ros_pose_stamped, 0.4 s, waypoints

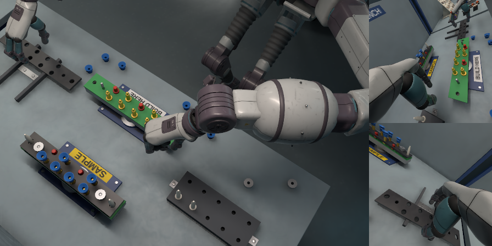R 790 -415 78, 0 0 -100, 100 5 0, 71, tips 22 12 154, 30 104 155, 6 104 155. L 803 154 139, 1 1 -100, -69 73 0, 13, tips 22 -35 153, 23 -81 155, 9 -55 92. Base. Camera 1088 428 1058, -36 -27 -89, -63 78 2
right_pose: {position: {x: 0.7902, y: -0.4153, z: 0.0784}, orientation: {x: -0.690, y: -0.723, z: 0.001, w: 0.000}}
right_gripper: {position: 0.0710}
right_thumb: {thumb_x: 0.0216, thumb_y: 0.0121, thumb_z: 0.1535}
right_index: {index_x: 0.0296, index_y: 0.1036, index_z: 0.1548}
right_middle: {middle_x: 0.0055, middle_y: 0.1036, middle_z: 0.1546}
left_pose: {position: {x: 0.8026, y: 0.1535, z: 0.1386}, orientation: {x: -0.371, y: 0.929, z: 0.004, w: 0.006}}
left_gripper: {position: 0.0126}
left_thumb: {thumb_x: 0.0215, thumb_y: -0.0350, thumb_z: 0.1530}
left_index: {index_x: 0.0231, index_y: -0.0812, index_z: 0.1550}
left_middle: {middle_x: 0.0089, middle_y: -0.0547, middle_z: 0.0924}
base: {forward: 0.0000, left: 0.0000, turn_left: 0.000}

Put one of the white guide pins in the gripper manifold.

right_pose: {position: {x: 0.7902, y: -0.4155, z: 0.0785}, orientation: {x: -0.690, y: -0.723, z: 0.002, w: 0.000}}
right_thumb: {thumb_x: 0.0216, thumb_y: 0.0117, thumb_z: 0.1535}
right_index: {index_x: 0.0296, index_y: 0.1039, index_z: 0.1548}
right_middle: {middle_x: 0.0055, middle_y: 0.1034, middle_z: 0.1546}
left_pose: {position: {x: 0.8625, y: 0.2452, z: 0.1139}, orientation: {x: -0.371, y: 0.928, z: 0.005, w: 0.008}}
left_gripper: {position: 0.0122}
left_thumb: {thumb_x: 0.0216, thumb_y: -0.0351, thumb_z: 0.1530}
left_index: {index_x: 0.0230, index_y: -0.0811, index_z: 0.1550}
left_middle: {middle_x: 0.0088, middle_y: -0.0541, middle_z: 0.0918}
base: {forward: 0.0000, left: -0.0001, turn_left: 0.000}
